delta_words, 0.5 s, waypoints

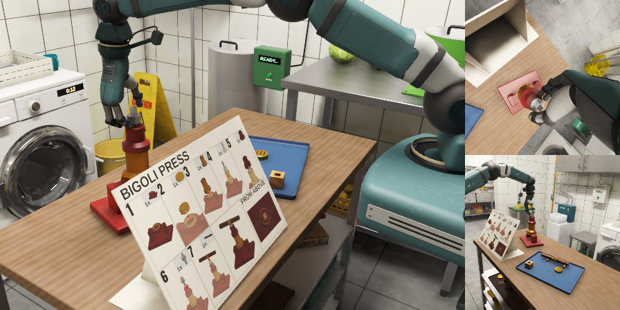R -216 355 931, 23 80 55, -40 59 -70, 39, tips 15 20 125, 21 74 126, 4 74 125. Base. Camera 617, 1 44 90, 100 -3 0

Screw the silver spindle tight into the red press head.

R right 6 tipaway 1 ccw 50 tipright 2 close 10t500505500i500494500m500496500 B500500500
